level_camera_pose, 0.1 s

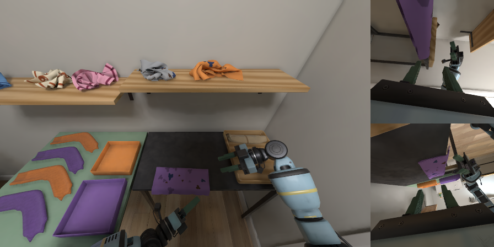R 163 498 285, -87 49 1, -2 -1 -100, 45. L 42 591 165, 79 0 62, 9 -99 -11, 55. Base. Head 0 42. Camera 608, 0 67 74, 100 0 0
R541624321413549501498499400045 L510648291579500562509401489055 B500500500 E500500

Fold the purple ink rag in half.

L513649290573497568506401488055
